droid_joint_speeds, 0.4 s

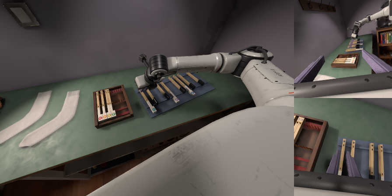R joints 79 52 -87 118 -126 76 70, 520 -207 84, 50 1 -87, 0 -100 -1, 21. L joints 5 51 26 92 -49 92 -72, 420 336 261, 30 -95 -12, -95 -28 -13, 128. Torso joints 333. Base. Head -27 50. Camera 139 -35 498, 57 -29 -77, -45 -89 0

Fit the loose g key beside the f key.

[-0.05, 0.00, -0.02, -0.01, -0.06, -0.04, 0.02, 0.84, 0.00, 0.00, 0.00, 0.00, 0.00, 0.00, 0.00, 0.00, 0.000, 0.000, 0.000, 0.000, 0.00, 0.00]
